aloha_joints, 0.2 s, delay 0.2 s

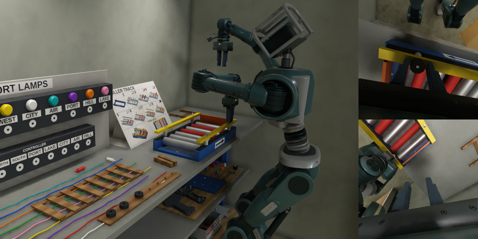R joints 141 46 -103 99 -51 109 -1, 371 -219 1207, 0 -1 -100, 83 -56 0, 32. L joints 96 -5 -93 104 -85 86 -78, 278 -106 933, 0 1 -100, 12 99 0, 36. Torso joints 357. Base. Camera -39 1488 1365, 34 -90 -27, -93 -36 4
[1.675, -0.085, -1.616, 1.818, -1.481, 1.498, -1.360, 0.33, 2.460, 0.805, -1.794, 1.721, -0.896, 1.903, -0.013, 0.29, 0.357, 0.000, 0.000, 0.000]

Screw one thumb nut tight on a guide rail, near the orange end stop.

[1.697, -0.084, -1.633, 1.818, -1.461, 1.471, -0.515, 0.33, 2.460, 0.805, -1.794, 1.721, -0.896, 1.903, -0.013, 0.29, 0.357, 0.000, 0.000, 0.000]
